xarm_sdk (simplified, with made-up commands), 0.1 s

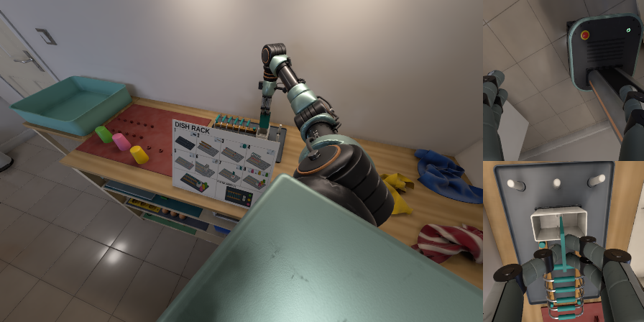R 443 -659 1058, -4 6 -100, -39 92 7, 0, tips 0 -8 145, 12 8 147, -12 8 146. L 145 259 788, -5 -4 -100, -16 -99 4, 126, tips 0 75 145, 12 -74 147, -12 -74 147. Base. Head -50 51. Camera 100 -60 1522, 40 -48 -78, -77 -64 0
right.set_servo_cartesian([443.5, -658.9, 1057.8, 175.9, -0.5, -157.0])
right.set_gripper_position(0)
right.move_thumb(0.0, -8.5, 145.2)
right.move_index(11.5, 7.7, 146.8)
right.move_middle(-11.5, 8.0, 146.4)
left.set_servo_cartesian([145.2, 258.5, 787.9, 177.5, 2.6, -9.0])
left.set_gripper_position(850)
left.move_thumb(0.0, 75.1, 145.4)
left.move_index(11.5, -74.1, 146.5)
left.move_middle(-11.5, -74.1, 146.5)
base.move(0.0, 0.0, 0.0)
head.move(-50.4, 51.0)

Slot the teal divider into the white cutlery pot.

right.set_servo_cartesian([443.7, -659.2, 1056.7, 176.5, -0.6, -157.1])
right.move_thumb(0.0, 1.2, 140.6)
right.move_index(11.5, -0.8, 143.4)
right.move_middle(-11.5, 0.6, 142.9)
left.set_servo_cartesian([145.4, 258.5, 787.9, 177.5, 2.7, -9.0])
head.move(-50.3, 51.0)
